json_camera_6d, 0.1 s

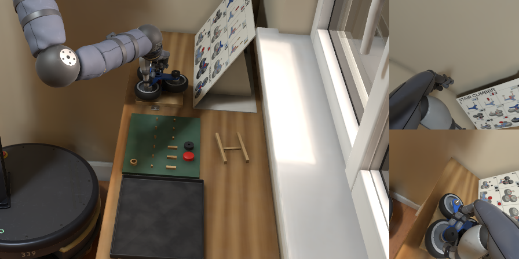R -135 -149 1729, -8 78 62, 13 -61 78, 35, tips 15 22 124, 24 72 125, 6 72 125, -10 40 66, -21 39 60. L 62 -644 1607, -8 77 63, -97 9 -24, 96, tips 15 12 123, 21 -106 124, 4 -106 125, -13 -107 122, -28 -104 102. Camera 1815, 8 -78 -63
{"right": {"position": [-0.135, -0.149, 1.729], "rotation": [-0.988, -0.143, 0.058, 0.134, -0.607, 0.784], "gripper": 0.035, "thumb": [0.015, 0.022, 0.124], "index": [0.024, 0.072, 0.125], "middle": [0.006, 0.072, 0.125], "ring": [-0.010, 0.040, 0.066], "little": [-0.021, 0.039, 0.060]}, "left": {"position": [0.062, -0.644, 1.607], "rotation": [0.242, 0.625, -0.742, -0.967, 0.094, -0.237], "gripper": 0.096, "thumb": [0.015, 0.012, 0.123], "index": [0.021, -0.106, 0.124], "middle": [0.004, -0.106, 0.125], "ring": [-0.013, -0.107, 0.122], "little": [-0.028, -0.104, 0.102]}}

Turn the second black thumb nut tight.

{"right": {"position": [-0.135, -0.151, 1.729], "rotation": [-0.954, 0.119, -0.274, -0.287, -0.619, 0.731], "gripper": 0.035, "thumb": [0.014, 0.022, 0.124], "index": [0.023, 0.072, 0.125], "middle": [0.006, 0.071, 0.125], "ring": [-0.010, 0.040, 0.066], "little": [-0.021, 0.039, 0.059]}, "left": {"position": [0.062, -0.644, 1.608], "rotation": [0.242, 0.625, -0.742, -0.967, 0.093, -0.237], "gripper": 0.096, "thumb": [0.015, 0.012, 0.123], "index": [0.021, -0.106, 0.124], "middle": [0.004, -0.106, 0.125], "ring": [-0.013, -0.107, 0.122], "little": [-0.028, -0.104, 0.102]}}
